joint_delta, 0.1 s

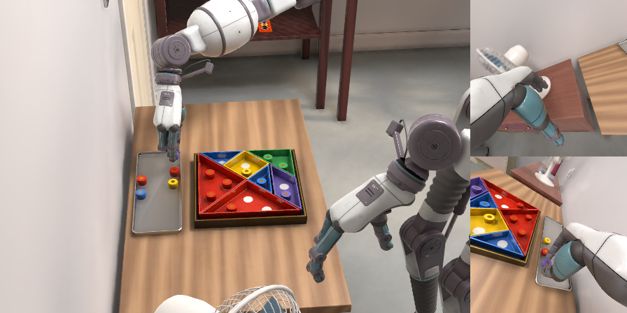R joints 40 48 -40 77 88 -56 -54, 690 -357 45, 3 4 -100, 54 84 4, 7, tips 21 38 154, 23 77 156, 9 54 86. L joints 34 61 -32 123 41 -75 45, 591 317 247, 0 0 -100, -100 0 0, 119, tips 21 13 152, 30 -130 154, 6 -130 154. Torso joints 569. Base. Camera 1117 1041 1132, -31 -73 -61, -91 40 -1

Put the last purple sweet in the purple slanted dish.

R499523489555502498527493t501507499i501493498m500500497 L500501501501500500500500t500500500 B500500500
